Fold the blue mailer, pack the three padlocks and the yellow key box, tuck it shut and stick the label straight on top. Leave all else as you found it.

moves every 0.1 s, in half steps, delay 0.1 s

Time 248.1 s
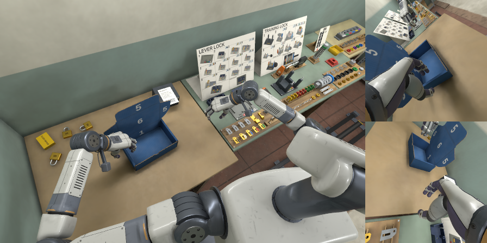C557 R569705389499600502400499494047t515516624i524577625m506578625r490540567l479539559e664677358 L465705336499600502418501443046t515483624i524422625m506422625r490460566l478461560e442658243

Re497526510 L500502500e497542503
Re497522510 Le497536503
Re497518507 Le497530503
R500500500e498514506 Le497522503
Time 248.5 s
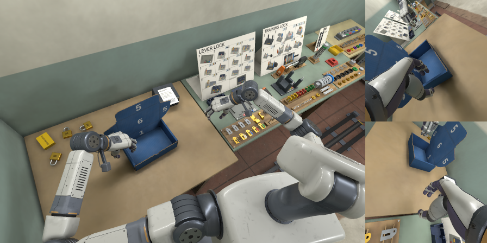C557 R569705389499600502400499494047t515516624i524577625m506578625r490540567l479539559e663681360 L465705336499600502418501443046t515483624i524422625m506422625r490460566l478461560e442666244

Re499512504 Le499518502
hold
R500502500e499508502 L500502500e499510502
hold
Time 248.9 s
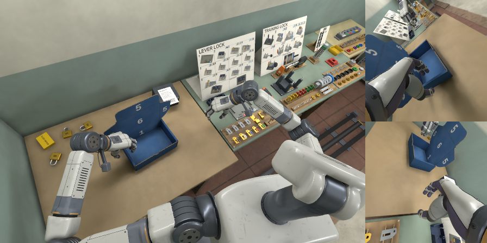C557 R569705389499600502400499494047t515516624i524577625m506578625r490540567l479539559e663683361 L465705336499600502418501443046t515483624i524422625m506422625r490460566l478461560e442668244

L500502500
hold
hold
L500500500500498500500t500502500i500499500m500498500
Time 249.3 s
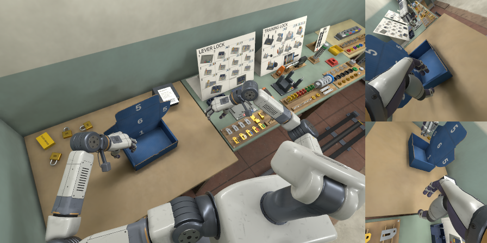C557 R569705389499600502400499494047t515516624i524577625m506578625r490540567l479539559e663684361 L465705336499600502418501443046t515483624i524422625m506422625r490460566l478461560e442669244

L495500496498490499500t500512500i500488500m500488500
L489500491500480497500
R500500500 L483500486499470494500
L478498482499464494500
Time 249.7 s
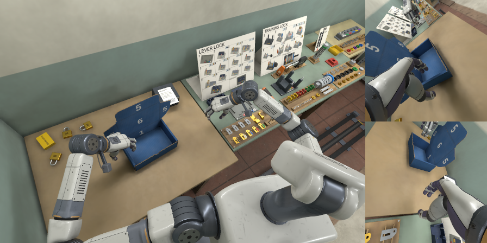C557 R569705389499600502400499494047t515516624i524577625m506578625r490540567l479539559e663684361 L463705334502600502427502431069t515495624i524411625m506411625r490460566l478461560e444673241

L477498481498460493500
L478500480498460493500
L478500480498458493500
L477498481498458493500
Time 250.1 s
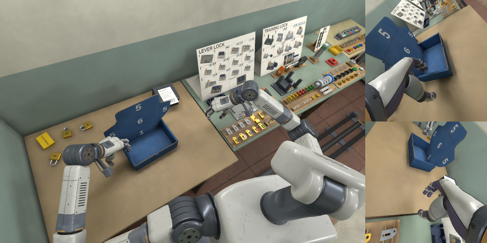C557 R569705389499600502400499494047t515516624i524577625m506578625r490540567l479539559e663684361 L459705330506600501449504414070t515495624i524411625m506411625r490460566l478461560e449681234

L477498481498458493500e524522470
L477498481498460493500e522518469
L478498480498460493500
L478498480498460493500
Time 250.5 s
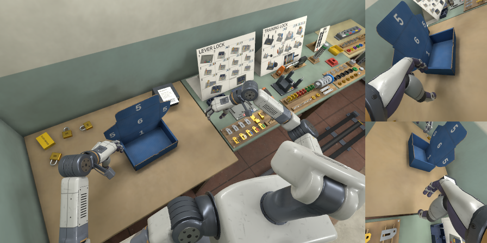C557 R569705389499600502400499494047t515516624i524577625m506578625r490540567l479539559e663684361 L454704326511599502476505403070t515495624i524411625m506411625r490460566l478461560e454686228

L477498481498460493500
L478498482498460493500
L479498481497458495500
L478498480498458496500
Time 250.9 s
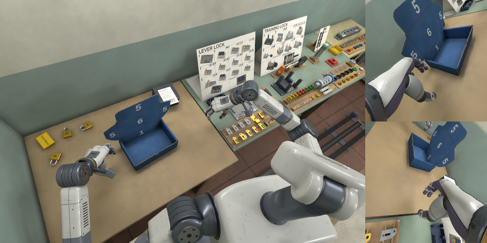C557 R569705389499600502400499494047t515516624i524577625m506578625r490540567l479539559e663684361 L450704323514599504504504400070t515495624i524411625m506411625r490460566l478461560e458689224

L477498481499460494500
L477498481498460493500
L477500484498460493500e514502483
L474500487499458494500
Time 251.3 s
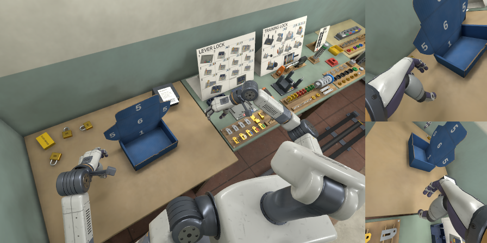C557 R569705389499600502400499494047t515516624i524577625m506578625r490540567l479539559e663684361 L445703319517598508531502405070t515495624i524411625m506411625r490460566l478461560e462691220

L473500491502458494500
L473500496502460494500
L472504500502460494500
L471504505504458495500
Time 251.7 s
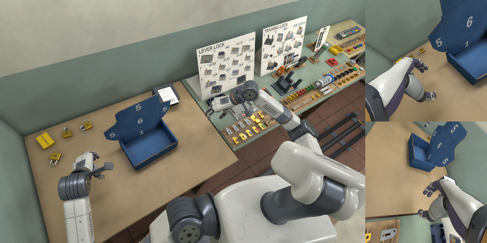C557 R569705389499600502400499494047t515516624i524577625m506578625r490540567l479539559e663684361 L441703319518597514554502416070t515495624i524411625m506411625r490460566l478461560e464693219

L470504509505458497500
L468504510504460498500
L469506513504460498500
L467506515505458497500
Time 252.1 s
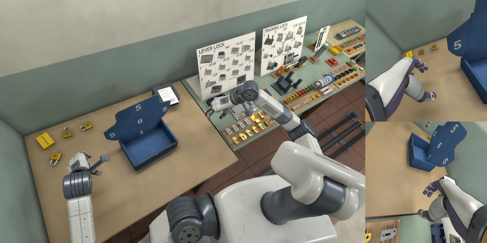C557 R569705389499600502400499494047t515516624i524577625m506578625r490540567l479539559e663684361 L434704321515596522578503437070t515495624i524411625m506411625r490460566l478461560e463694221

L467506515505458497500
L467506512505458497500
L469506513507460498500e486496517
L469506513507460498500
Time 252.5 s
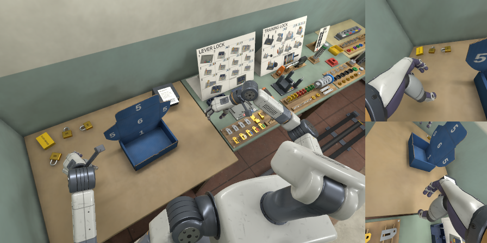C557 R569705389499600502400499494047t515516624i524577625m506578625r490540567l479539559e663684361 L427706324510595530592503461070t515495624i524411625m506411625r490460566l478461560e461694224

L467506515505458497500
L466506516505458497500
L462506518505458497500
L457506522507460498500
